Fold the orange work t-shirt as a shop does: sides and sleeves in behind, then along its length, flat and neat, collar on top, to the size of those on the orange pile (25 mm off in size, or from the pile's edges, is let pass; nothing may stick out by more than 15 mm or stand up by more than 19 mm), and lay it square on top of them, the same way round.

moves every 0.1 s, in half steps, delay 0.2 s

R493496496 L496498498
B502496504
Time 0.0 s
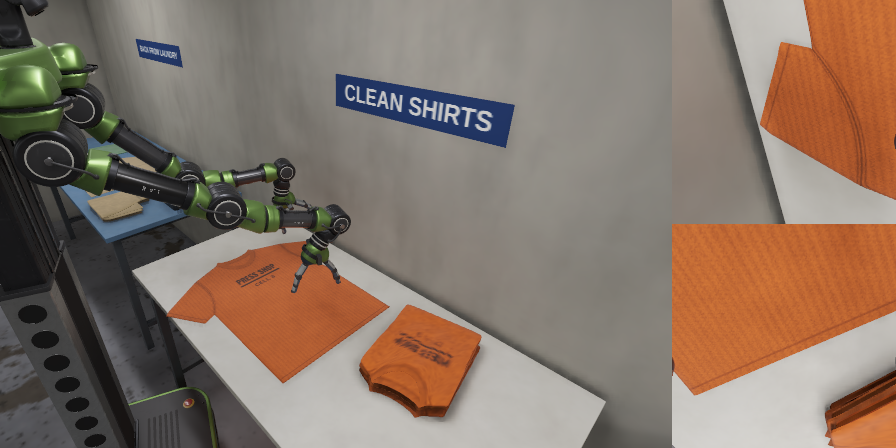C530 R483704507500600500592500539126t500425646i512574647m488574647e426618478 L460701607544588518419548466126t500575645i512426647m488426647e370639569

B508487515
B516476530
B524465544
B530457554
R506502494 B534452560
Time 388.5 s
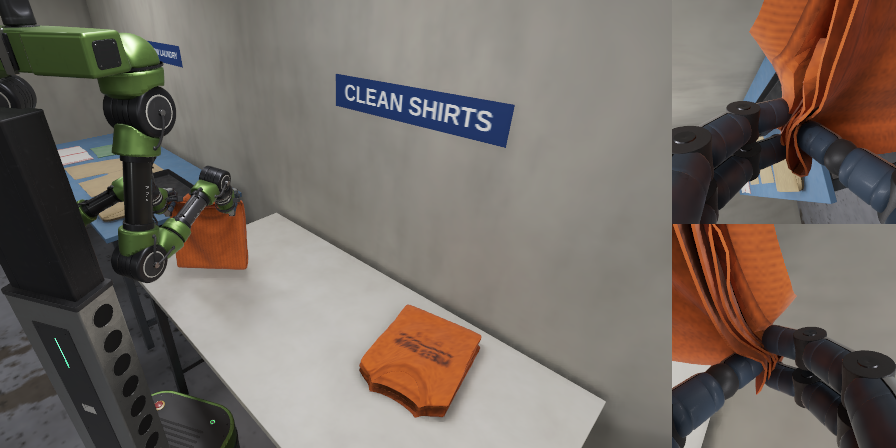C530 R406661581505538592502408538000t500481642i512497645m488494644e374648458 L349662582505539592498592461002t500516642i512496646m488498646e268652514

R494470520508524498500 L499470566508524498500
R494476518506522499500 L500474562508522498500
R493480516506520499500 L500478553506518499500
R495482513504516499500 L503482547506516499500
R494484512504514499500 L500484537504514499500
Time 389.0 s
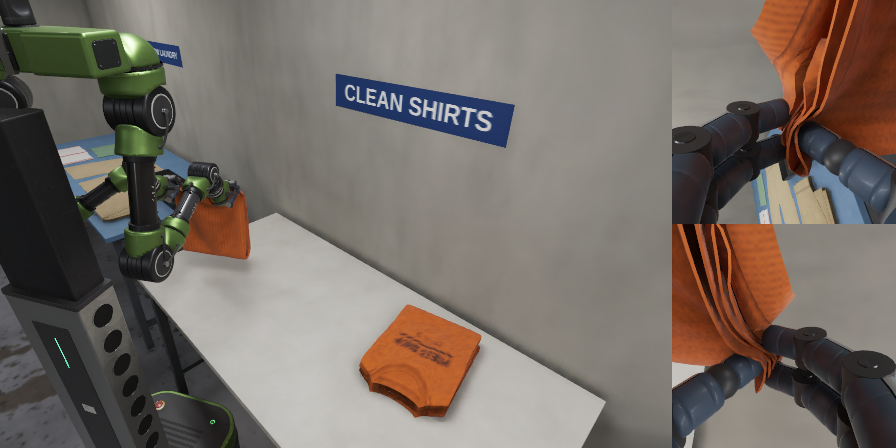C530 R406655585522533592507406532000t500481642i512496645m488494644e380649459 L349655596522533592492594468002t500516642i512496646m488498646e268652512

R496488509502510500500 L500488529502510500500
R496492507502508500500 L499492521502508500500
L499494513
R498496500
hold
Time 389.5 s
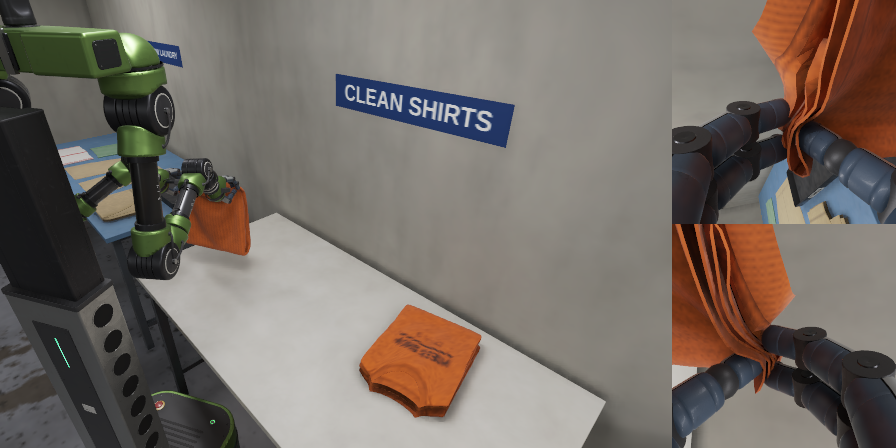C530 R405653587530531590510405529000t500481642i512496645m488494644e382650462 L350653603530531590490595470002t500516642i512496646m488498646e270652512

L500498498
hold
hold
hold
hold
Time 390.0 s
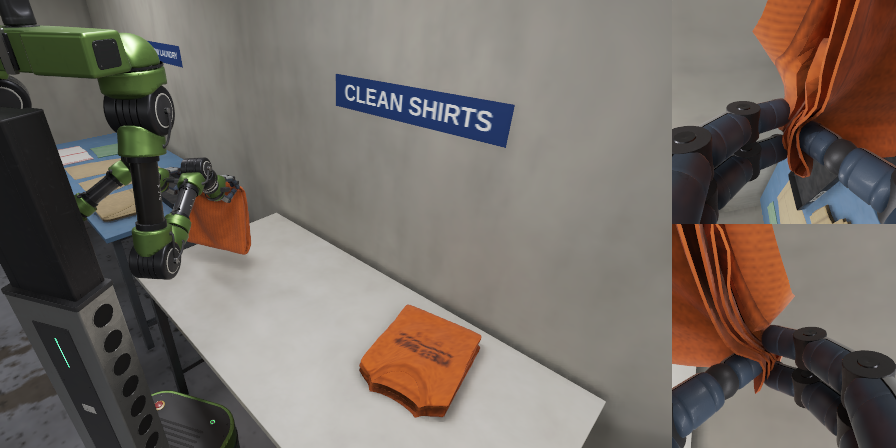C530 R405653588530531590510405529000t500481642i512496645m488494644e382650462 L350653604530531590490595471002t500516642i512496646m488498646e271652512

hold
hold
hold
hold
B500499500
B499496499
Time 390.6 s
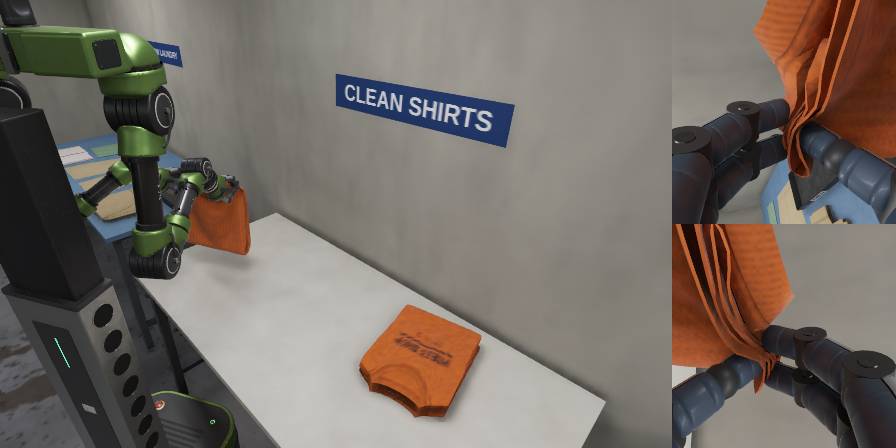C530 R405653588530531590510405529000t500481642i512496645m488494644e382650462 L350653604530531590490595471002t500516642i512496646m488498646e271652512

B497490498
B495485496
B493479495
B491474494
B490470493
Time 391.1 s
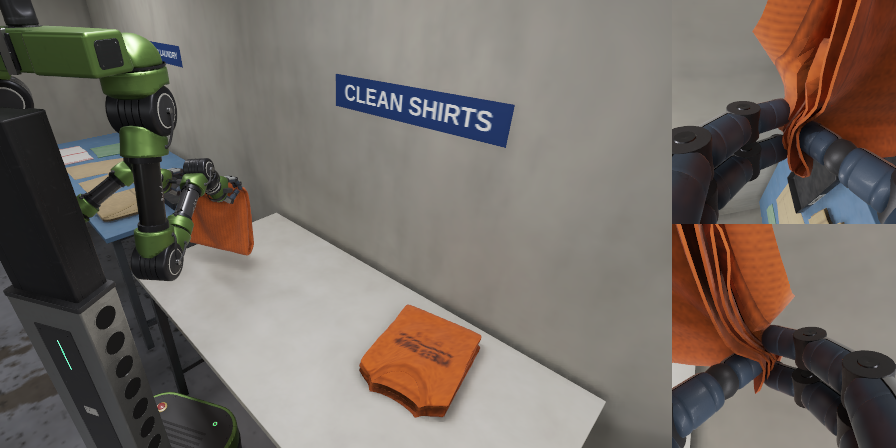C530 R411653584531531590510405529000t500481642i512496645m488494644e387650458 L356653601531531590490595471002t500516642i512496646m488498646e276652509

B489466492
B487461491
B485456490
B484453489
B483449488
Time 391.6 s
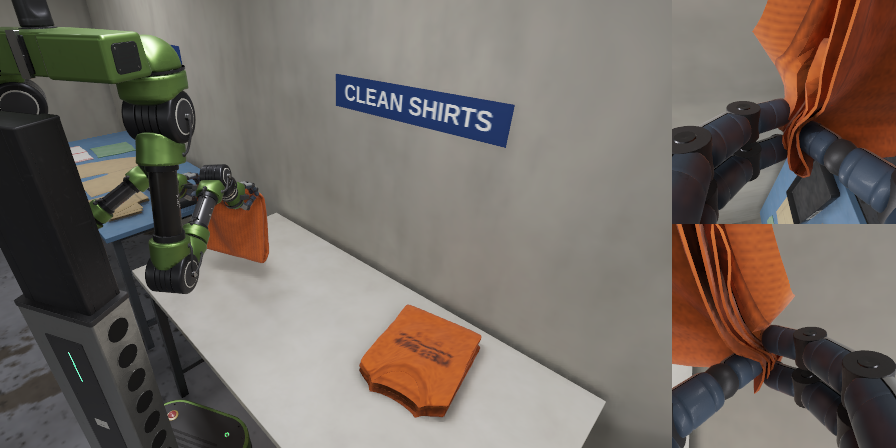C530 R430653569534531589511405529000t500481642i512497645m488494644e403650444 L376653588534531589489595471002t500516642i512496646m488498646e293652499

B482445487
B480442486
B479440485
B478437485
B478435485
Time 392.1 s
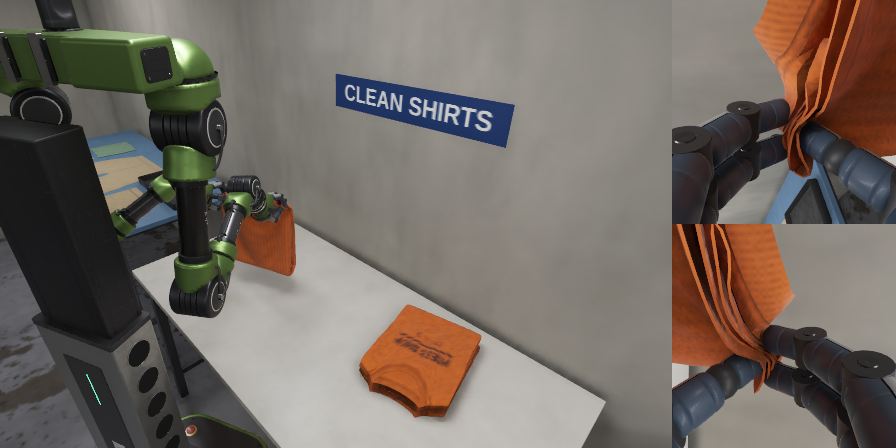C530 R460653545538531587512405528000t500481642i512496645m488494644e426650422 L407653566538531587488595472002t500516642i512496646m488498646e320652482

B478433484
B477432484
B476430484
B476430484
B476430483
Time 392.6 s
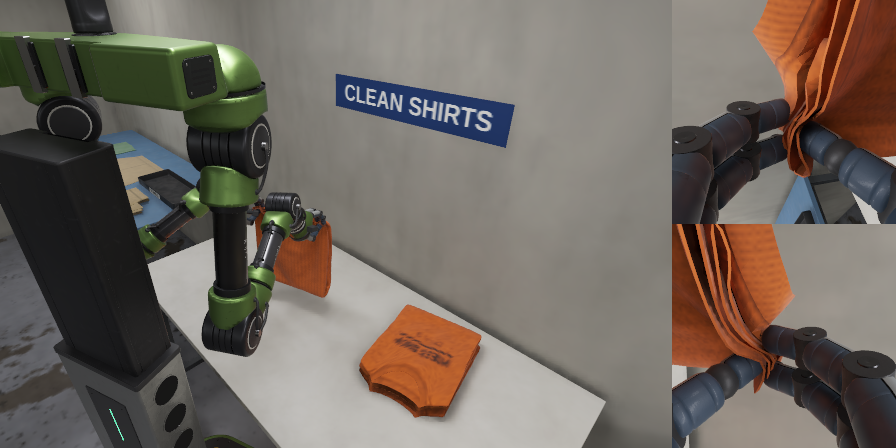C530 R494653514543531585514405527000t500481642i512496645m488494644e453650393 L442653539543531585486595472002t500516642i512496646m488498646e350652459

B476430483
B476431483
B477432484
B478433484
B478435485
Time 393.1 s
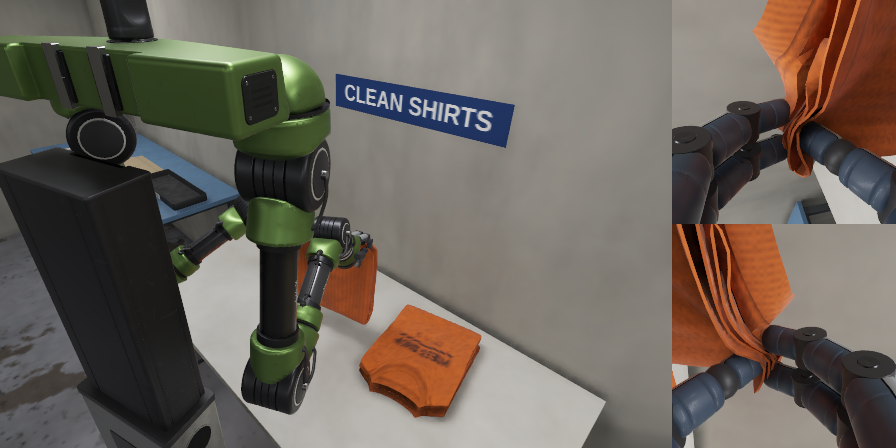C530 R528653480548531582516405526000t500481642i512496645m488494644e479650362 L477653508549531582484595473002t500516642i512496646m488498646e380652434

B478437485
B479439486
B481442486
B482445487
B483449488
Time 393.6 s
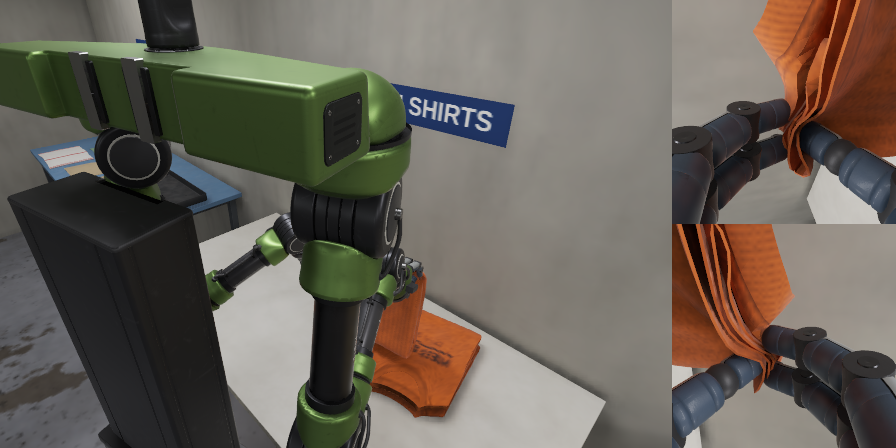C530 R556653448553531579517405525000t500481642i512496645m488494644e500650333 L507653478553531579483595474002t500516642i512496646m488498646e406652411

L496500502500502500500 B484453489
B485457490
B487460491
B488465492
B490470492
